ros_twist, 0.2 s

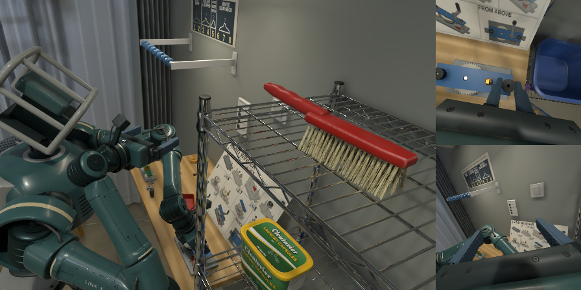R 325 -85 499, 63 77 -7, 77 -63 0, 110. L 461 -96 106, 46 10 -88, 22 -98 0, 25. Base. Camera 332 -787 850, 19 86 -47, 98 -19 5

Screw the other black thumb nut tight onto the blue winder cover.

right_twist: {linear: {x: 0.000, y: 0.000, z: 0.000}, angular: {x: 0.00, y: 0.00, z: 0.00}}
right_gripper: {position: 0.110}
left_twist: {linear: {x: 0.002, y: -0.010, z: -0.035}, angular: {x: 0.00, y: 0.00, z: 0.02}}
left_gripper: {position: 0.000}
cmd_vel: {linear: {x: 0.000, y: 0.000}, angular: {z: 0.00}}
